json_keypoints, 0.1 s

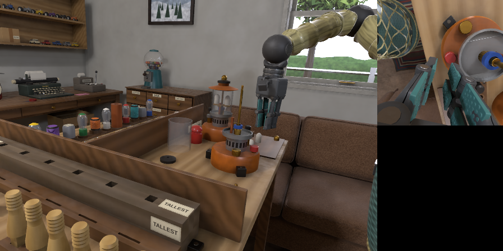R 510 -61 164, 1 0 -100, 98 -22 1, 22. Camera 170 702 358, 64 -72 -27, -73 -68 5
{"arm": {"points": [509.7, -60.7, 283.7, 490.1, -56.0, 163.5, 530.8, -65.3, 163.8]}}

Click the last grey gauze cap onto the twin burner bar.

{"arm": {"points": [541.9, -117.7, 282.5, 521.9, -114.9, 162.3, 562.8, -123.0, 162.6]}}
